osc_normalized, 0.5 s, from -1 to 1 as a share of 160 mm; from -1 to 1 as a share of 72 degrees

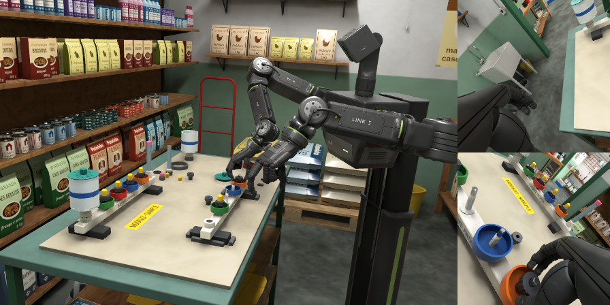R 457 -100 104, -1 0 -100, 98 -17 -1, 36, tips 12 15 105, 20 63 105, 5 64 105, -8 34 53, -18 32 47. L 529 410 264, 0 0 -100, -98 -21 0, 69, tips 13 2 105, 20 -80 105, 5 -80 105, -8 -33 55, -18 -33 50. Base. Camera 834 1244 598, -23 -93 -28, -97 23 5

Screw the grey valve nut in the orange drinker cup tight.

[-0.011, 0.001, 0.002, -0.001, 0.002, 0.746, 0.12, 0.000, 0.000, 0.000, 0.000, 0.000, 0.000, 0.000, 0.000, 0.000, 0.000, -0.002, 0.008, -0.001, 0.000, 0.006, -0.001, -0.004, 0.002, 0.000, 0.000, 0.000, -0.71, 0.000, 0.000, 0.000, 0.000, 0.000, 0.000, 0.000, 0.000, 0.000, 0.000, 0.000, 0.000, 0.000, 0.000, 0.000, 0.000, 0.000, 0.000]
